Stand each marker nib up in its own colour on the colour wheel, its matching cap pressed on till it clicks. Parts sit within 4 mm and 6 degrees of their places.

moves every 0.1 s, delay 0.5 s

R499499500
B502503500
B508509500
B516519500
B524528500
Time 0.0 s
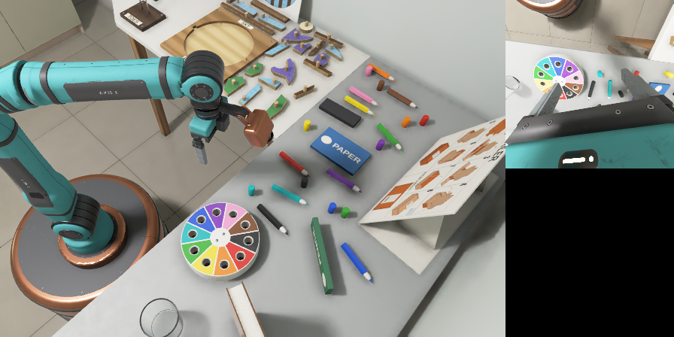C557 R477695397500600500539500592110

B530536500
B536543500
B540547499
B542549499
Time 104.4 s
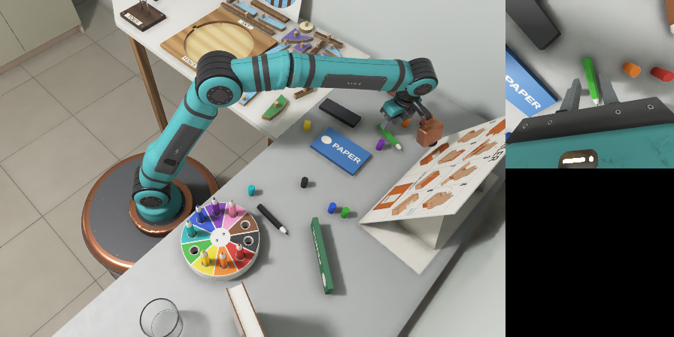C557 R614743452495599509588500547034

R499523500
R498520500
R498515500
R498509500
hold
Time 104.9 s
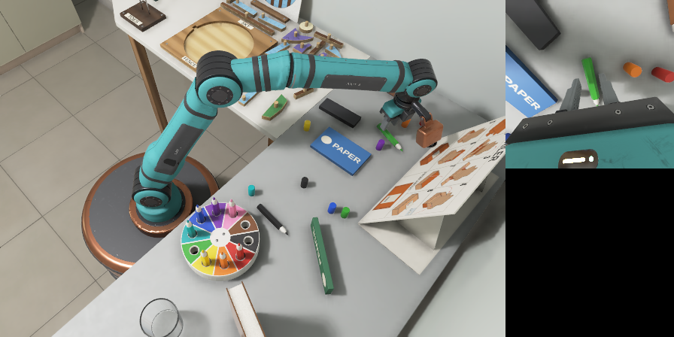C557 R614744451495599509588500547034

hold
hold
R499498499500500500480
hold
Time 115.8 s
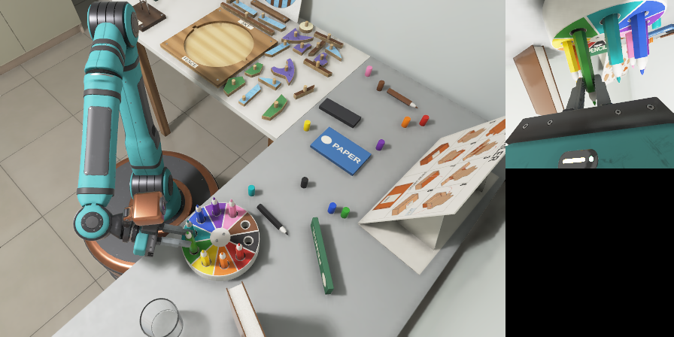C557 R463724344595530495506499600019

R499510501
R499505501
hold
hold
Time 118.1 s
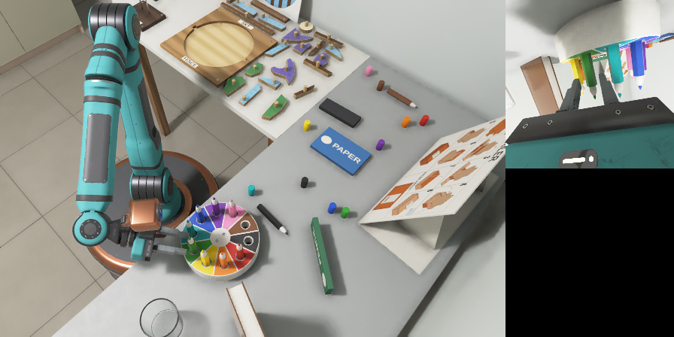C557 R458731344595531495506499600034

R535480507508511519500
R538489509508511518500
R539497510507510517500
R540502512508509516500
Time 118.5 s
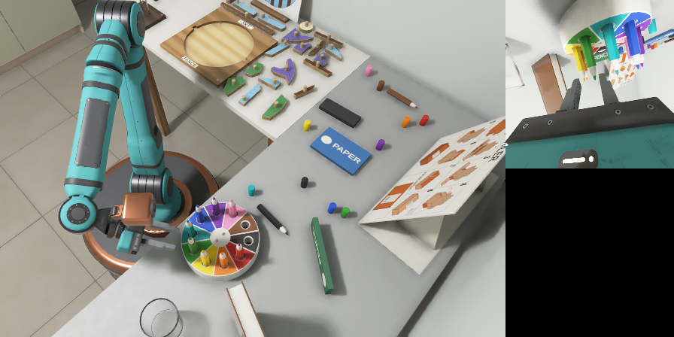C557 R455721343589544491513494599034

R541507513508509516500
R542511514508509516500
R544514515508509517500
R545516517509509518500
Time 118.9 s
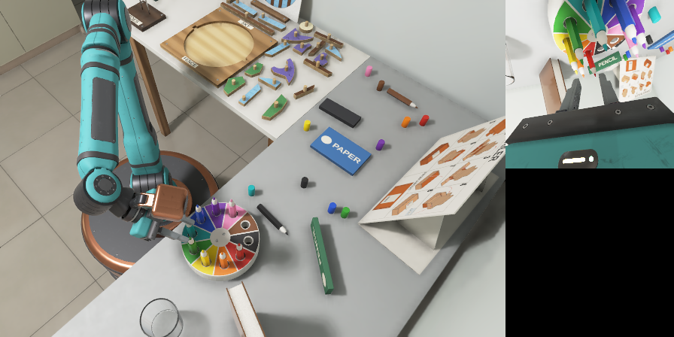C557 R467713345574566487528488595034

R546518518510510519500
R546520518510510519500
R545522518510510520500
R543523517510510520500
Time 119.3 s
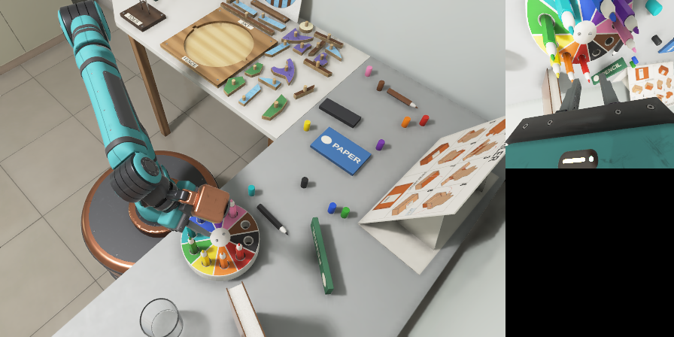C557 R479715349560579487539486591034

R541525517510510520500
R538526516510510520500
R534527516510510519500
R529527514509509518500
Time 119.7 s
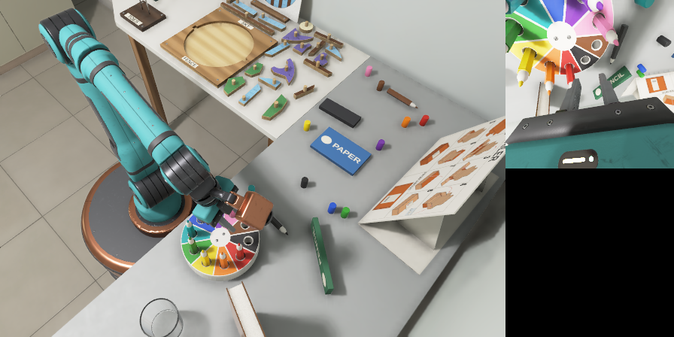C557 R494721354540591491551486585034

R523526512508508516500
R517523509507507513500
R511519507505506511500
R506514505504504508500
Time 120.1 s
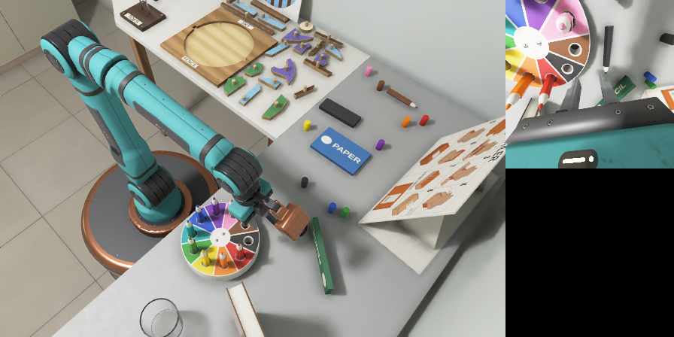C557 R508729360517598498564491577034

R503509504
R501504502502501502500
hold
hold
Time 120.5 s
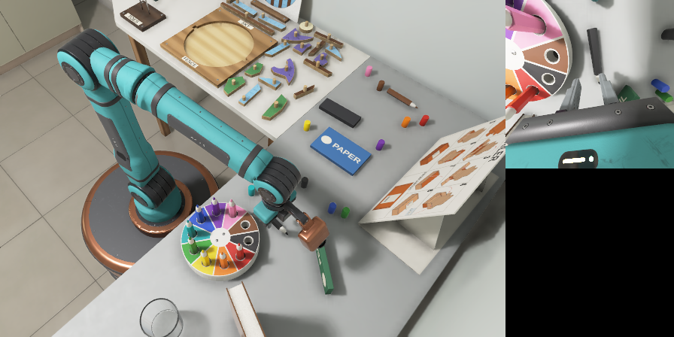C557 R517738364498600507572497569034

R500507500500500500511
R500515500
R500522500
R499524501
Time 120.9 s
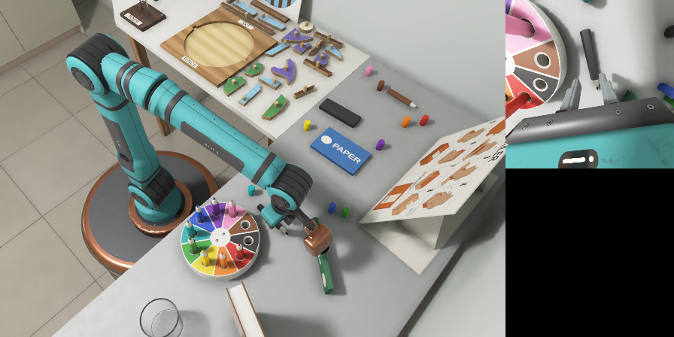C557 R518742365491599510575500566034

R499521501
R499516501
hold
R499504500
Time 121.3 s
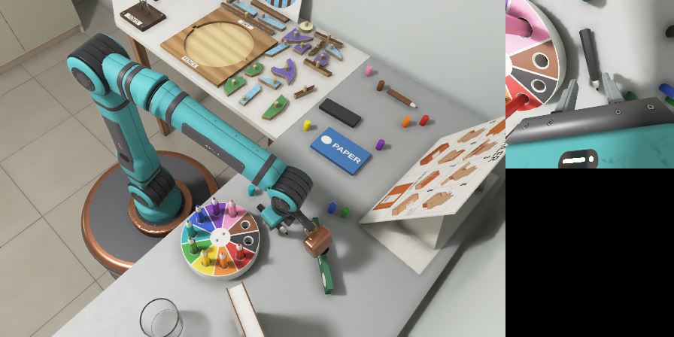C557 R519745365491599511575499566045

hold
hold
R500499501
hold
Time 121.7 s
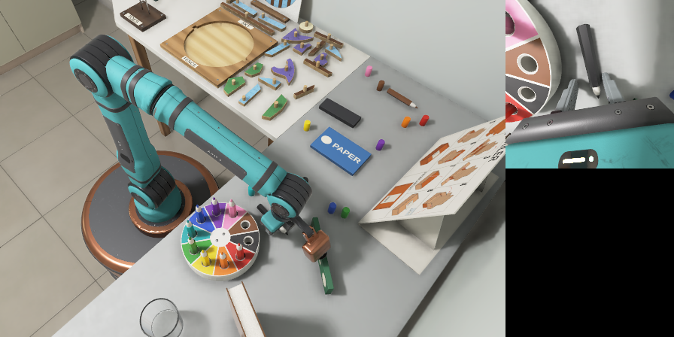C557 R518752365491599511575500566045

hold
hold
hold
R500498501
hold
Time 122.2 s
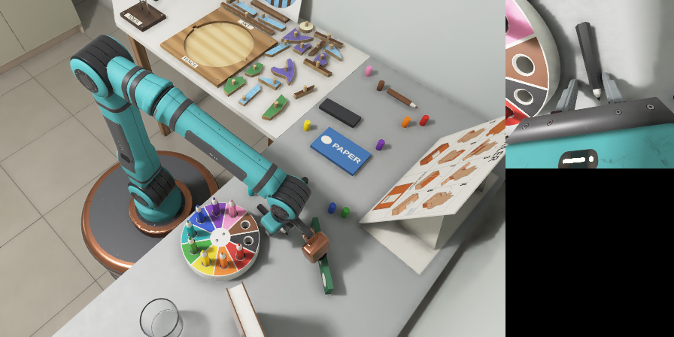C557 R518753365491599511575499566045

hold
hold
R499499500500500500469
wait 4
R499499501500500500493
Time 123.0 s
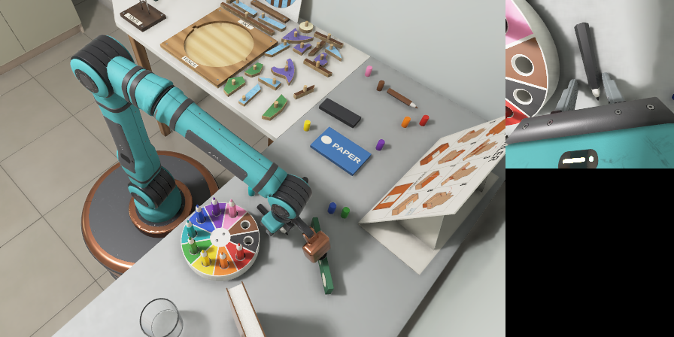C557 R519753365491599511575500566045

R499499501500500500504
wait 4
R499493500
R499486500499500500500
R499478500497502500500
R498473499494503499500
R497471497489506498500
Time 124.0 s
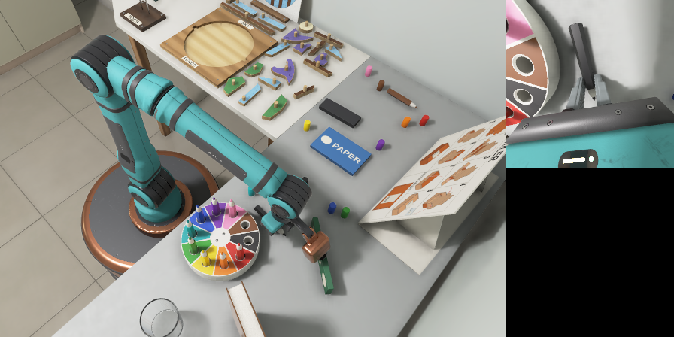C557 R519753365491599511575500566019

R496471495484509497500
R495471494480511497500
R494473494479511497500
R494474493478512497500
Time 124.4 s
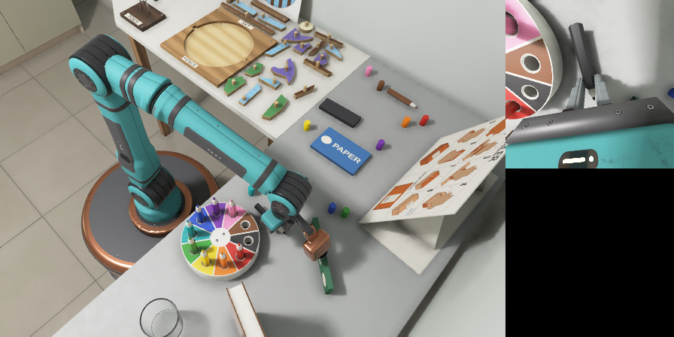C557 R518749365491599509575501566019

R493476493478512497500
R493476493477512496500
R493477493477511496500
R492477493478512496500
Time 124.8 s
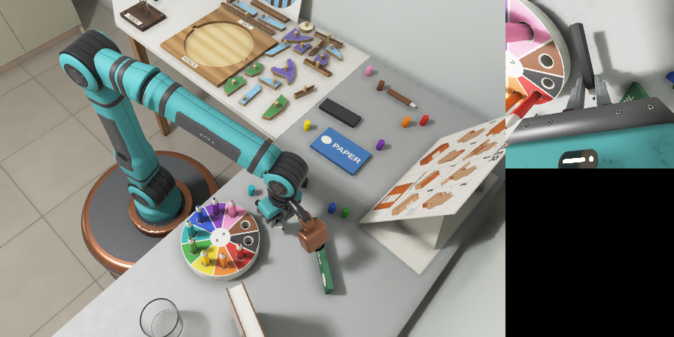C557 R517740363494600492582509557019

R492478493478512497500
R491479493478512497500
R491480493478512497500
R490481493478512497500
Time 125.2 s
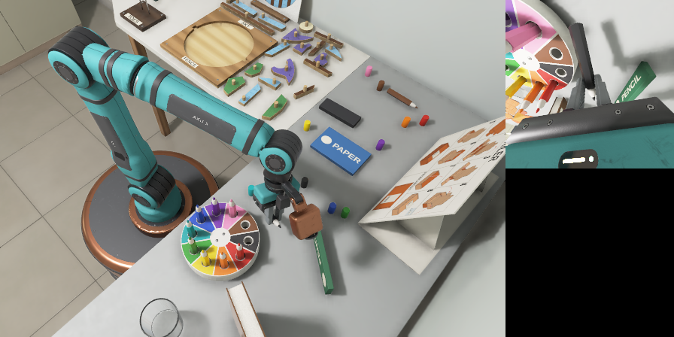C557 R515732360495595468589518541019

R489482492477512497500
R489484492477512497500
R488485493477511497500
R488487493478511497500
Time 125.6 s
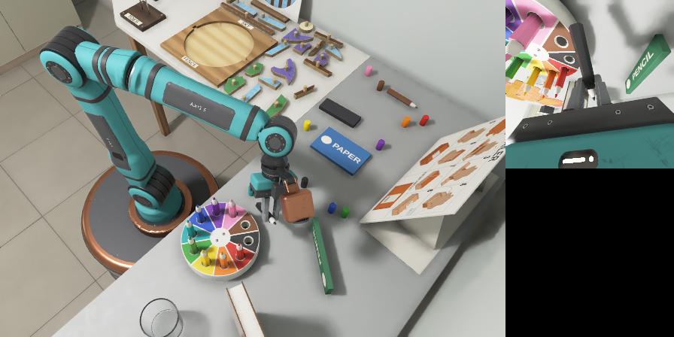C557 R513725358493584446594523523019

R487489493478511497500
R487492493478512497500
R487495493477512497500
R487498494477512497500
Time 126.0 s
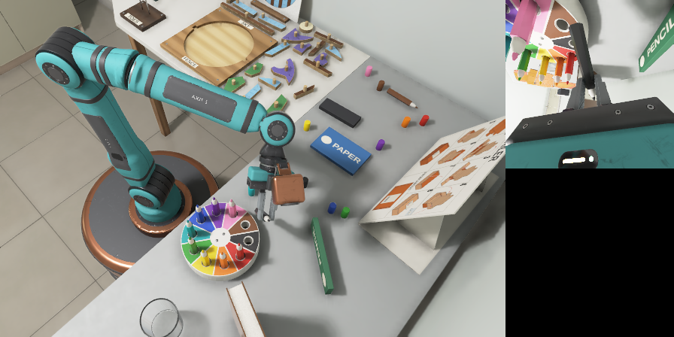C557 R510719355487568428597523504019

R486501494478512497500
R487503495479511497500
R487505495481510497500
R489505496484509497500
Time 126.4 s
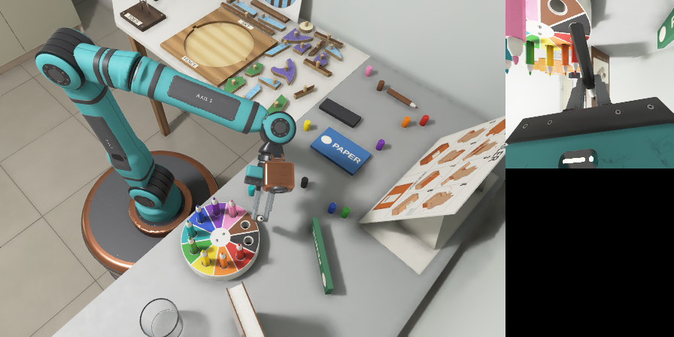C557 R506716353479549415597518486019

R491505497487507498500
R493504498491505498500
R495503499494503499500
R496501499497502500500
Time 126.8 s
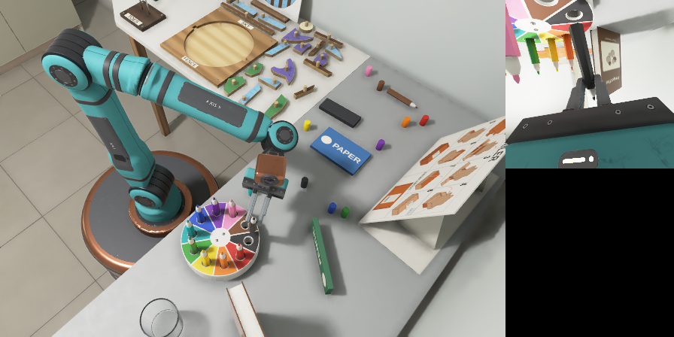C557 R501717351469528409595508470019

hold
R499499500499501500500
hold
hold
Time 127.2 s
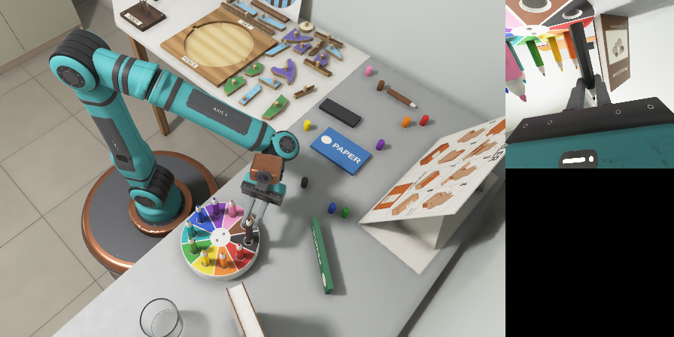C557 R499719350463516409593501462019

hold
R499502501
R498505501
R499508501
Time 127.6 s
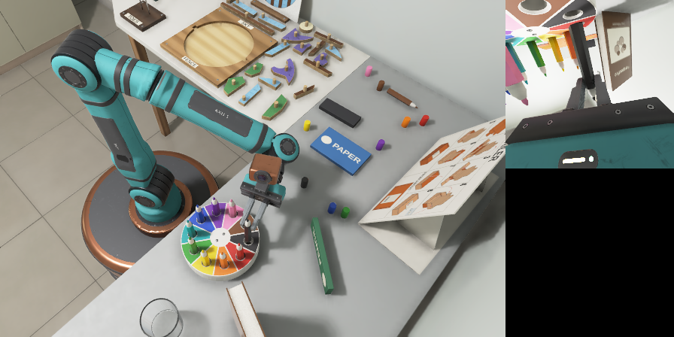C557 R498719350461514409592500461019

R499510500
R499512500
R499514500
R499516500
R499518500
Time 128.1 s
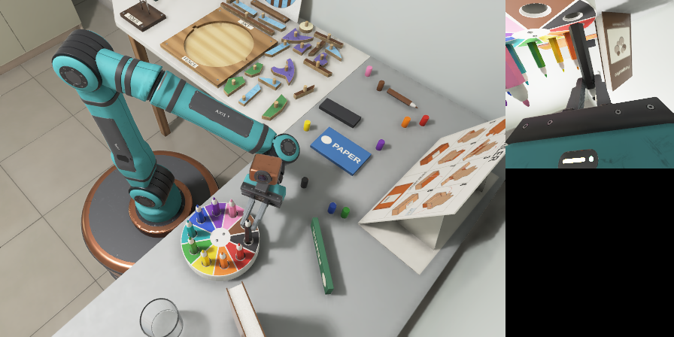C557 R498720350461514409592500461019

R499518500
R499516501
R499511501
hold
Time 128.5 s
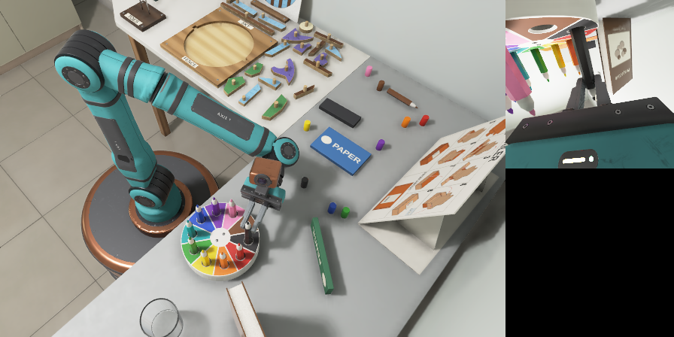C557 R498724350461514409592500461019

hold
hold
R499499500500500500500
hold
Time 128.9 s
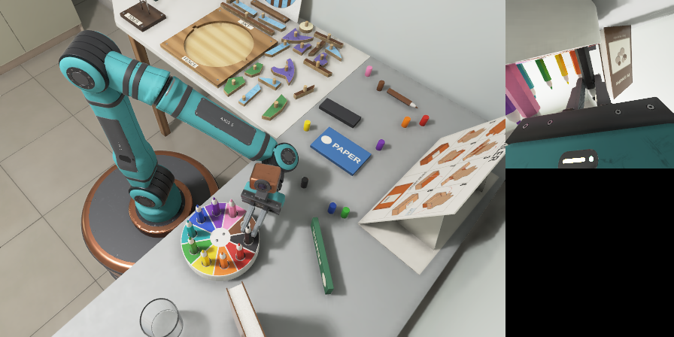C557 R498730350461514409592500461019

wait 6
R499499500500500500515
hold
hold
hold
hold
R500498503
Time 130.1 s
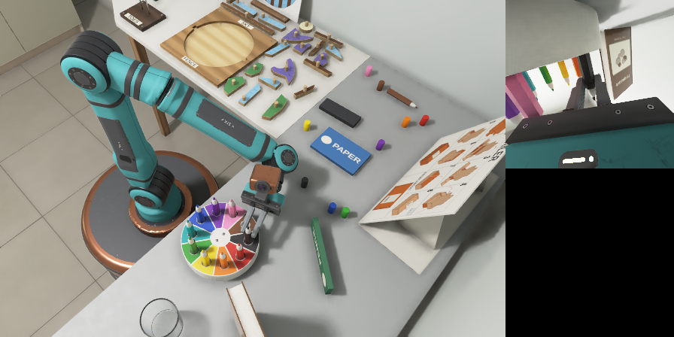C557 R498731350461513409592500461019

R502497508
R508493518502500500500
R516489528504499500500
R526486539507497500500
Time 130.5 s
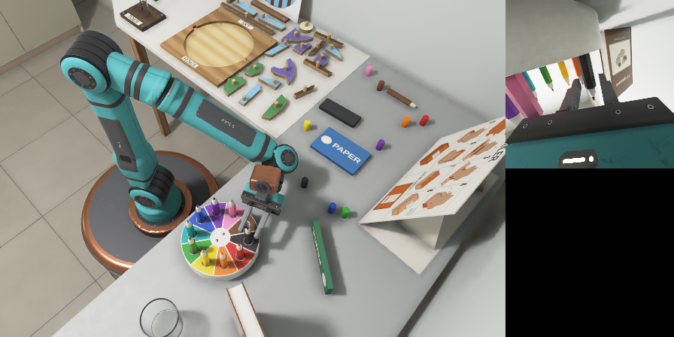C557 R498731350461513409592500461034

R535485546510495501500
R542488551514493502500
R547492552516491502500
R550496552517491502500
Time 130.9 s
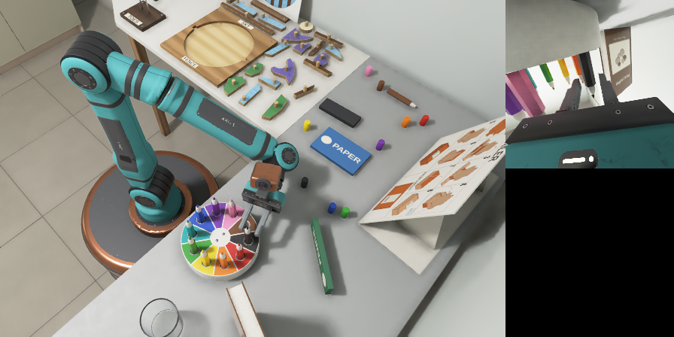C557 R499731352461513409592500461034

R552500551518490503500
R554502551519490503500
R554504551519490503500
R555506550519490503500
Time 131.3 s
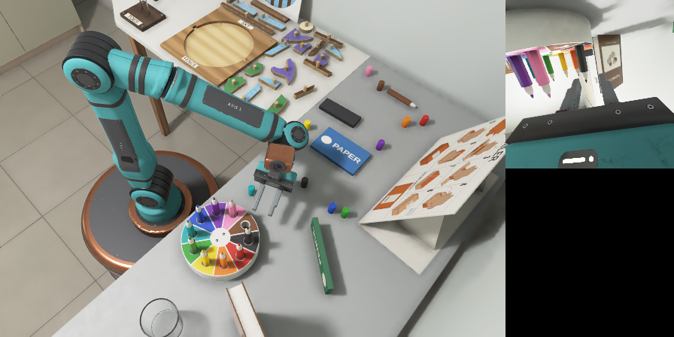C557 R510726366465522409594505465034

R555507550519489503500
R556508550520489503500
R556508549520489503500
R556508549520489503500
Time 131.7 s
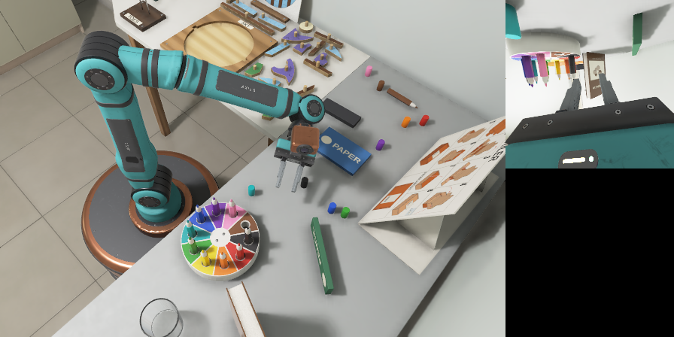C557 R527726383474539412596514478034

R556509549519489503500
R555509550519489503500
R555509550520489503500
R556509549520489503500
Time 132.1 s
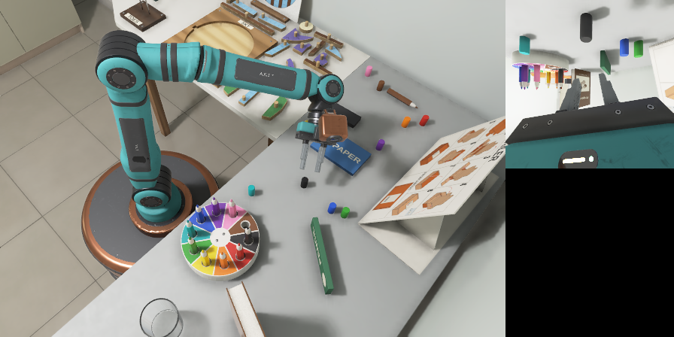C557 R545728399482556419597521493034

R556509549520489503500
R556509550520490503500
R555509550520490503500
R555509549520489503500
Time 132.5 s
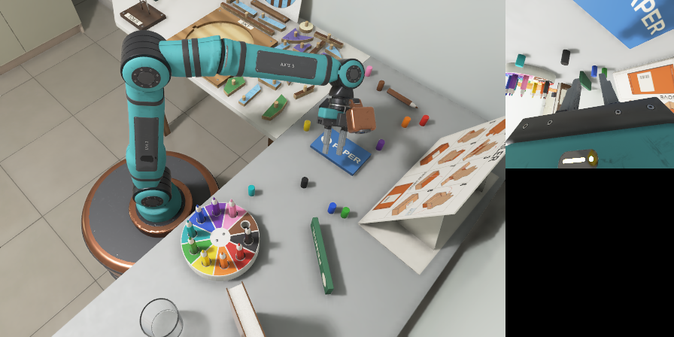C557 R563731416488572431596525509034

R555509549520489503500
R555508549520489503500
R555508550520489503500
R555508550520489503500
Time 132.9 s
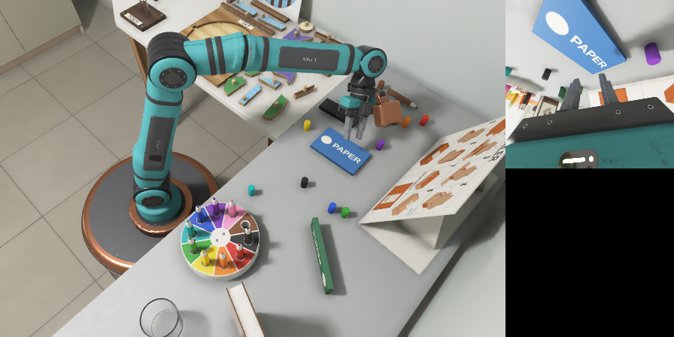C557 R582734433492585448593525526034

R555508550520490503500
R555508550520490504500
R554507550520490504500
R551507547519490503500
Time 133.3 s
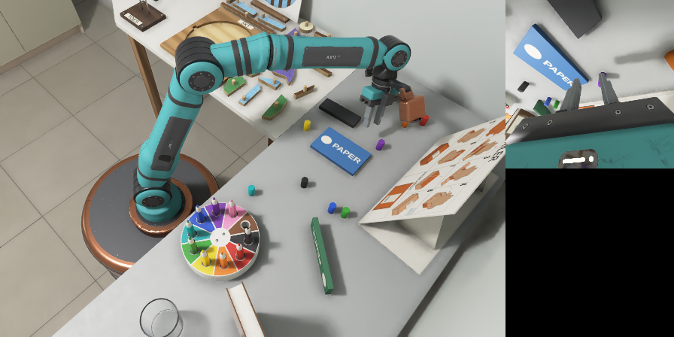C557 R600737449493594467588522543034

R546506542518491502500
R538505535515492502500
R530503527512494502500
R521502519509496501500
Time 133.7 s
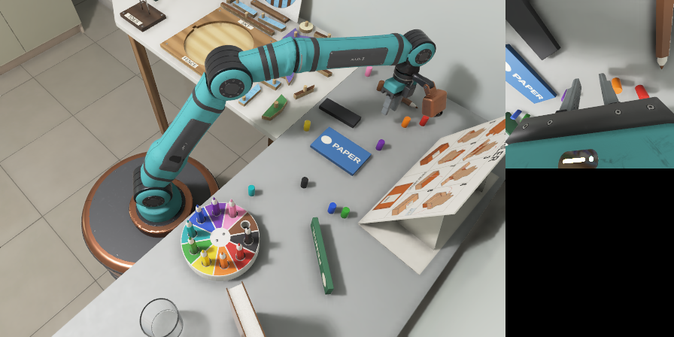C557 R618740466492599487581514557034

R514501513506498501500
hold
R503499503
hold
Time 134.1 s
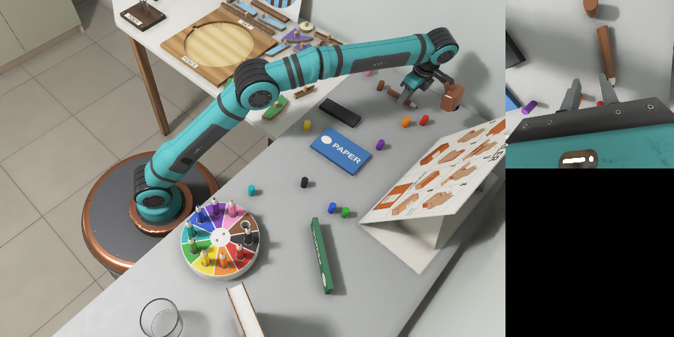C557 R633742481488599505574505567034

hold
hold
hold
hold
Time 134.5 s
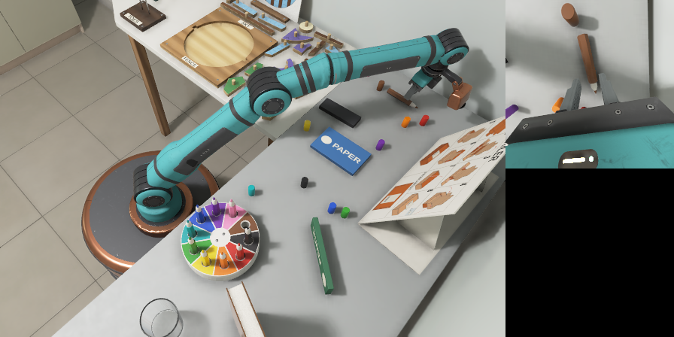C557 R639743486486598513571501570034

R498498499
hold
R497497498
R498498499
R498498499
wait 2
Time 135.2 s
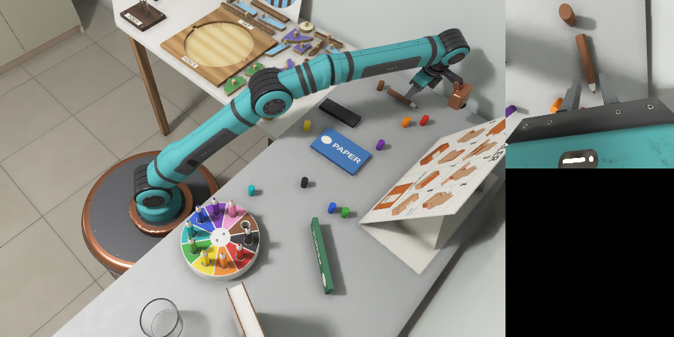C557 R640743486486598513571501570034

R498506500
R498514500
R498521500
R498523500
R499521500
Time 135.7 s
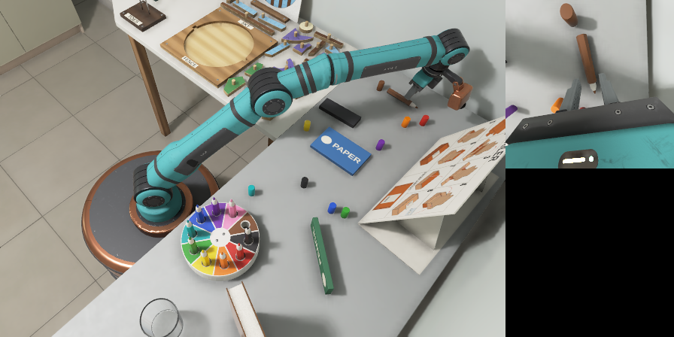C557 R640743486486598513571501570034

R499516499
R499509499
hold
hold
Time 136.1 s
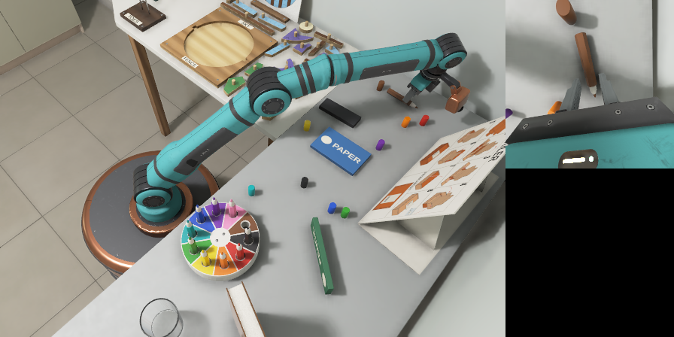C557 R639748486486598513571501570034

R498499500500499500500
hold
hold
R498499500500500500500
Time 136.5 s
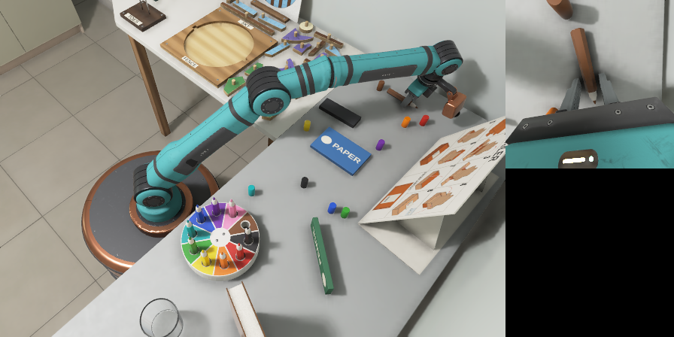C557 R640754486486598513571501570034

R498499500500500500480
hold
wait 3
R499499499500500500493
R499496499500500500504
